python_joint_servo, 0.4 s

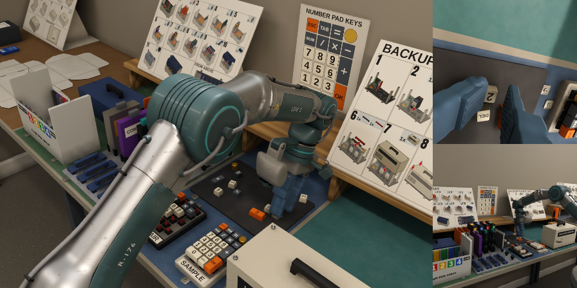R joints -10 48 68 2 83 -85, 619 109 38, -35 -2 -94, -93 -6 35, 21. Torso joints 41. Base. Camera 73 -344 699, 52 64 -57, 78 -63 0
arm.servo_j([-0.168, 0.845, 1.194, 0.036, 1.456, -1.475])
arm.gripper.move(0.021)
torso.move(0.041)
base.move(0.000, 0.000, 0.000)

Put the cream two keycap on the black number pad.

arm.servo_j([-0.169, 0.870, 1.192, 0.037, 1.435, -1.474])
